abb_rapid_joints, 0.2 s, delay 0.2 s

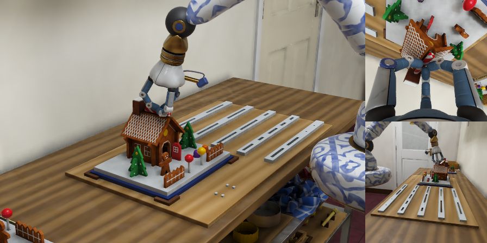R joints -10 33 -9 90 -3 43 -59, 626 10 948, 25 -11 -96, 42 91 0, 6, tips 0 -16 133, 6 7 132, -7 3 130. Torso joints 513. Camera 314 1274 1397, 18 -92 -34, -98 -20 1
MoveAbsJ [-10.5,33.3,-8.8,89.9,-3.4,43.3,-59.1], vmax, fine, tool0;
g_MoveTo 5.6;
Set_thumb [0.0,-15.7,132.9];
Set_index [6.1,7.1,131.5];
Set_middle [-6.8,2.9,129.6];
Set_torso [513.5];

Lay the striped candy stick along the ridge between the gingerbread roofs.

MoveAbsJ [-11.0,33.5,-9.3,91.3,-4.0,40.8,-58.2], vmax, fine, tool0;
g_MoveTo 0.0;
Set_thumb [0.0,-11.1,129.8];
Set_index [3.7,2.3,128.9];
Set_middle [-5.4,3.0,128.8];
